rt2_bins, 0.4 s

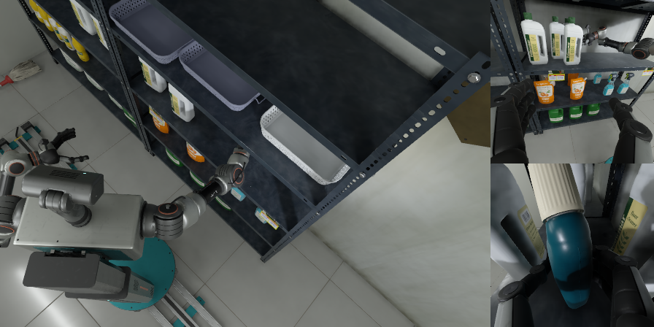R 765 -368 115, 52 77 -38, 83 -56 0, 52, tips 0 -41 145, 23 25 147, 0 29 147, -23 32 147. L 418 173 155, 56 -79 -26, -82 -58 0, 118, tips 0 68 145, 23 -67 146, 0 -67 146, -23 -67 146. Base. Camera -213 -408 1465, 41 -9 -91, 2 -99 11

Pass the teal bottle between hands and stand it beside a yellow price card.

0 126 126 141 128 128 128 190 128 146 124 128 121 125 128 118 126 128 118 126 129 125 128 128 128 128 16 128 128 128 128 128 128 128 128 128 128 128 128 128 128 128
